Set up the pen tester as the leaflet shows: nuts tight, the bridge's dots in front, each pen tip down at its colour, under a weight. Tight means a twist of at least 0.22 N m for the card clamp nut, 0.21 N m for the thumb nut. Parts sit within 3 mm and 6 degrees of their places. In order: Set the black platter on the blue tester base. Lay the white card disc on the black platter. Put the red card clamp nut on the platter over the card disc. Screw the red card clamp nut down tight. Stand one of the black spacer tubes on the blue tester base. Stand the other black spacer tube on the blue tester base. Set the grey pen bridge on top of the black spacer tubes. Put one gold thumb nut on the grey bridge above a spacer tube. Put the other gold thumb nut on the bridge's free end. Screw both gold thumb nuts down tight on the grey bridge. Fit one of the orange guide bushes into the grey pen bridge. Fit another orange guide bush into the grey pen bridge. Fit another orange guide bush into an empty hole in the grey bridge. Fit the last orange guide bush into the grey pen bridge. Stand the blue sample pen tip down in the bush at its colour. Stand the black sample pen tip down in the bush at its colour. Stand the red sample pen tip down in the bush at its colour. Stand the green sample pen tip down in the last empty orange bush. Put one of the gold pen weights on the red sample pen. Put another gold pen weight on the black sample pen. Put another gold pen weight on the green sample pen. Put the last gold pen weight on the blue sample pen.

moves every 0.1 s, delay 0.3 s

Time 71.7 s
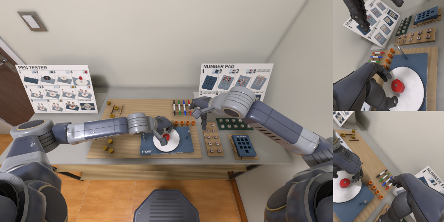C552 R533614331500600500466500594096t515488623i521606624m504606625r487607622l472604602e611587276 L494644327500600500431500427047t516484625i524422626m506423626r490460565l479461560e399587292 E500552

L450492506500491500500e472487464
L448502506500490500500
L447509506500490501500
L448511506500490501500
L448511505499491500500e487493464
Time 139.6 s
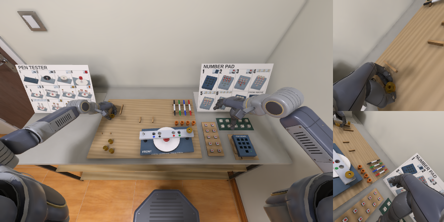C552 R563615331500600500463500593096t515488623i521606624m504606625r487607622l472604602e620588249 L413661367500600500466500406026t515474625i524432625m506432625r490460566l479461560e383583273 E500552

Lt501485497i499505499m500507498r500500497l500500497
hold
Lt501488497i499506499r500500497l501500497
L500497499r500500497
L500494499i499506498r500500497l501500498
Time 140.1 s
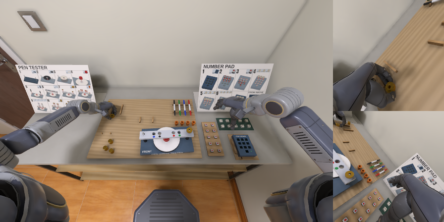C552 R563615331500600500463500593096t515488623i521606624m504606625r487607622l472604602e620588249 L413661367500600500466500406023t515472624i524434625m507433625r490460565l479461558e383583273 E500552

L500490499r500500497l500500498
L502487498r500500497l500500498
L507484494t501487496m499507497l500500498e495486499
L514482489r500499498l500499498
L524481482
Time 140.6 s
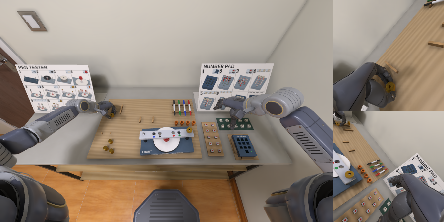C552 R563615331500600500463500593096t515488623i521606624m504606625r487607622l472604602e620588249 L413659367500600500466500406023t515471624i524434625m507433625r490460560l479460555e382581272 E500552

L532481475500499500500r499499498l500499499
L537481472t500485496i499507498m500507498r499499499l500499499
L539482471500499499500t500484496i499508498m500508498
L539482470499498499500m500508497r500498499l500499499e498496497
L539481470
